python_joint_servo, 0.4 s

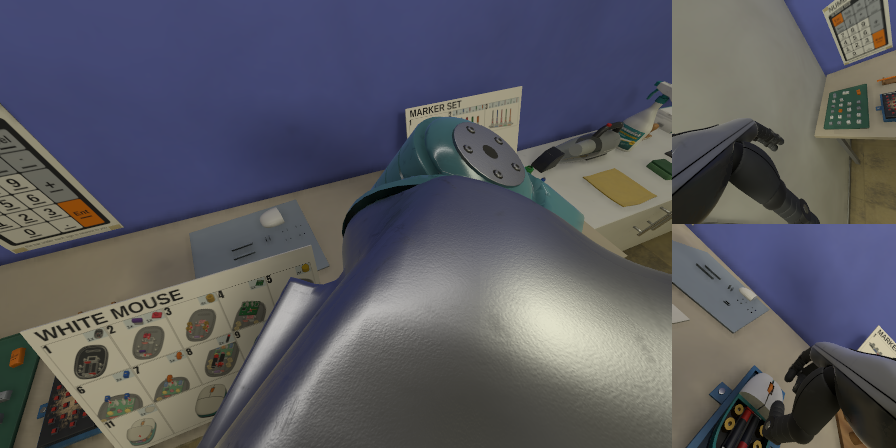R joints -66 -19 36 134 19 -24 14, 48 -423 885, 9 -10 -99, 65 -74 14, 19, tips 17 23 107, 17 71 108, 6 43 74. L joints 25 77 16 113 78 -95 19, 400 459 1250, 0 0 -100, -100 0 0, 96, tips 15 12 123, 21 -106 124, 4 -106 125. Torso joints 413. Base. Head -69 51. Camera 64 -71 1464, 23 -59 -78, -93 -36 0
right.servo_j([-1.156, -0.338, 0.627, 2.332, 0.332, -0.415, 0.239])
right.gripper.move(0.019)
right.move_thumb(0.017, 0.023, 0.107)
right.move_index(0.017, 0.071, 0.108)
right.move_middle(0.006, 0.043, 0.074)
left.servo_j([0.435, 1.338, 0.278, 1.968, 1.363, -1.660, 0.325])
left.gripper.move(0.096)
left.move_thumb(0.015, 0.012, 0.123)
left.move_index(0.021, -0.106, 0.124)
left.move_middle(0.004, -0.106, 0.125)
torso.move(0.413)
base.move(0.000, 0.000, 0.000)
head.move(-1.203, 0.891)

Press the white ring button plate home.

right.servo_j([-1.156, -0.343, 0.623, 2.348, 0.311, -0.428, 0.258])
right.gripper.move(0.020)
right.move_middle(0.006, 0.044, 0.074)
left.servo_j([0.436, 1.339, 0.277, 1.968, 1.365, -1.660, 0.326])
